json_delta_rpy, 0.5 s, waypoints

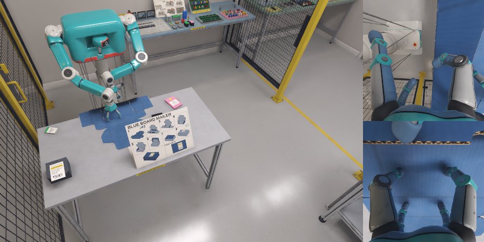R 494 -58 865, 1 0 -100, 70 71 1, 99, tips 0 -56 123, 56 0 123, 0 56 123, -57 0 123. L 334 4 898, -8 8 -99, 72 70 0, 46, tips 0 30 111, 91 0 113, 0 -29 111, -104 0 100. Base. Camera 1817 -199 2185, -59 33 -74, 44 90 5

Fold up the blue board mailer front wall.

{"right": {"position": {"x": -0.5, "y": -1.0, "z": -11.0}, "rotation": {"roll": -0.6, "pitch": -0.4, "yaw": -0.5}, "thumb": {"thumb_x": 0.0, "thumb_y": -0.5, "thumb_z": 0.0}, "index": {"index_x": -4.4, "index_y": 0.0, "index_z": 1.7}, "middle": {"middle_x": 0.0, "middle_y": 0.5, "middle_z": 0.4}, "ring": {"ring_x": 7.2, "ring_y": 0.0, "ring_z": 1.1}}, "left": {"position": {"x": -33.7, "y": 17.5, "z": 7.4}, "rotation": {"roll": -4.2, "pitch": -4.2, "yaw": 1.2}, "index": {"index_x": 3.6, "index_y": 0.0, "index_z": -3.5}, "middle": {"middle_x": 0.0, "middle_y": -0.3, "middle_z": 0.1}, "ring": {"ring_x": 2.7, "ring_y": 0.0, "ring_z": 1.4}}, "base": {"forward": -0.1, "left": 0.0, "turn_left": 0.0}}
